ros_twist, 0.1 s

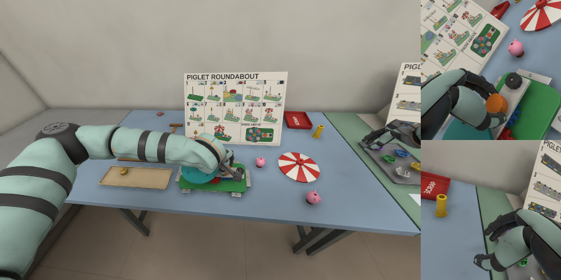R 695 -434 84, 20 34 -92, 87 -50 0, 33, tips 12 17 104, 20 62 105, 5 62 105. L 543 42 54, 2 -2 -100, -97 24 -2, 26, tips 12 -20 104, 21 -58 105, 5 -58 104. Base. Head 11 26. Camera 226 15 471, 73 17 -66, 18 -98 -5

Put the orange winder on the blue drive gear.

right_twist: {linear: {x: 0.000, y: 0.000, z: 0.000}, angular: {x: 0.00, y: 0.00, z: 0.00}}
right_gripper: {position: 0.033}
right_thumb: {thumb_x: 0.000, thumb_y: 0.000, thumb_z: 0.000}
right_index: {index_x: 0.000, index_y: 0.000, index_z: 0.000}
right_middle: {middle_x: 0.000, middle_y: 0.000, middle_z: 0.000}
left_twist: {linear: {x: -0.002, y: -0.004, z: 0.023}, angular: {x: 0.00, y: 0.00, z: 0.00}}
left_gripper: {position: 0.011}
left_thumb: {thumb_x: 0.000, thumb_y: 0.000, thumb_z: 0.000}
left_index: {index_x: 0.000, index_y: 0.000, index_z: 0.000}
left_middle: {middle_x: 0.000, middle_y: 0.000, middle_z: 0.000}
cmd_vel: {linear: {x: 0.000, y: 0.000}, angular: {z: 0.00}}
head: {pan: 0.00, tilt: 0.00}
